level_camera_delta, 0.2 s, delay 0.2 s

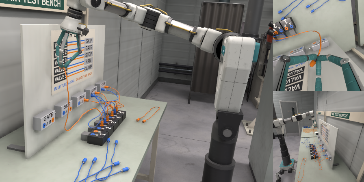R -298 205 1083, -24 97 3, -88 -20 -43, 1, tips 0 -11 198, 1 1 199, -8 5 198. Base. Camera 607, 2 26 97, 100 -7 0

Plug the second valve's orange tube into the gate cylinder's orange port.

R508557496507478502499t500505499i493494497m505497498 B500500500
